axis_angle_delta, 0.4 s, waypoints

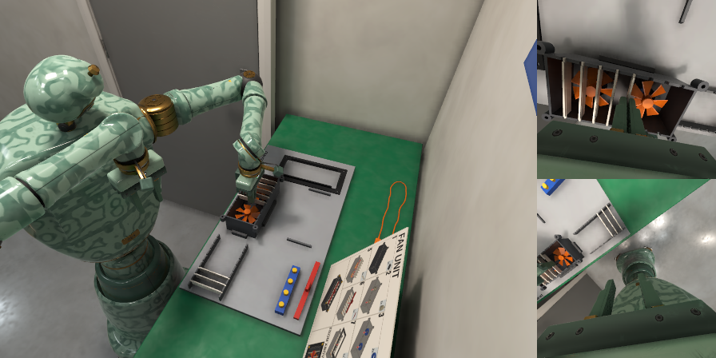R 312 30 293, 0 1 -100, -4 -100 -1, 40. L 357 331 82, 0 0 -100, 32 -95 0, 2. Camera 887 -198 918, -46 53 -71, 76 65 -1

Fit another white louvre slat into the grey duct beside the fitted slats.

right position: 0.0 0.0 0.0
left position: 0.0 0.0 0.0; gripper: 1.3
